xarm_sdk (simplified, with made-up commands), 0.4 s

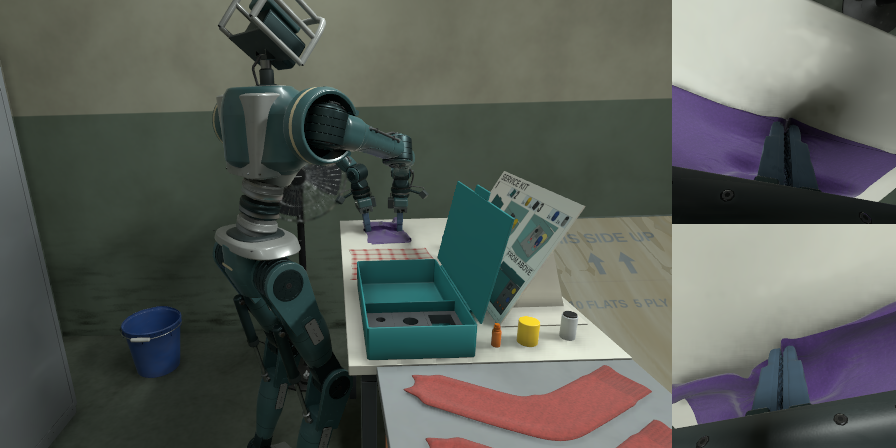R 550 21 834, 0 2 -100, -69 -72 -2, 2. L 461 96 835, 15 -10 -98, 52 86 -1, 3. Base. Camera -571 -1071 1309, 58 76 -28, 79 -61 -3
right.set_servo_cartesian([549.5, 20.9, 833.5, -179.0, 0.7, -43.7])
right.set_gripper_position(15)
left.set_servo_cartesian([460.7, 96.0, 834.8, -179.4, 10.3, 149.1])
left.set_gripper_position(26)
base.move(0.0, 0.0, 0.0)

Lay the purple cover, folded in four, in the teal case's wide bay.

right.set_servo_cartesian([548.6, 19.9, 838.0, -179.1, 1.0, -43.7])
right.set_gripper_position(23)
left.set_servo_cartesian([459.8, 97.5, 836.8, -179.2, 9.8, 149.1])
left.set_gripper_position(28)
base.move(-0.1, -0.1, 0.0)
